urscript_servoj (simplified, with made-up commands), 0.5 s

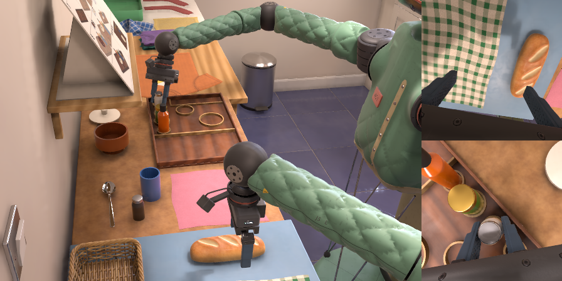R joints 81 66 -83 99 99 -68 -33, 809 -406 66, 19 37 -91, 89 -46 0, 33. L joints 89 71 -80 115 93 -98 44, 667 428 162, 0 0 -100, 0 -100 0, 110. Torso joints 572. Base. Camera 851 1158 915, -13 -83 -55, -99 14 2
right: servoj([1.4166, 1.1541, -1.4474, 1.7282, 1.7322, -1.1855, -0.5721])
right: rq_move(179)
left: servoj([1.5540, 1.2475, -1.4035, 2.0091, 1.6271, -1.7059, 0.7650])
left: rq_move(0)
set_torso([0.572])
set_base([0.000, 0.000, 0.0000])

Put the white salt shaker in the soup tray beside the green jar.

right: servoj([1.4060, 1.1543, -1.4485, 1.7309, 1.7275, -1.1762, -0.5721])
right: rq_move(193)
set_base([0.000, 0.000, -0.0004])
